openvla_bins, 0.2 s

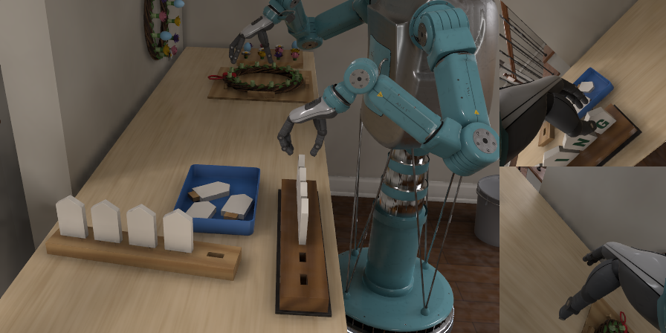R 7 -336 1692, -2 89 45, -100 1 -7, 96, tips 15 -12 123, 21 106 124, 4 106 125. L 121 -40 1239, -6 87 49, 99 12 -11, 38, tips 15 -21 124, 23 -73 125, 6 -73 125. Base. Camera 658, 2 -89 -45

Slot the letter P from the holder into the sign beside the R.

128 128 128 128 128 128 255 128 128 128 128 128 128 128 128 128 129 103 115 128 128 128 100 128 128 128 128 128 128 128 128 128 128 128 128
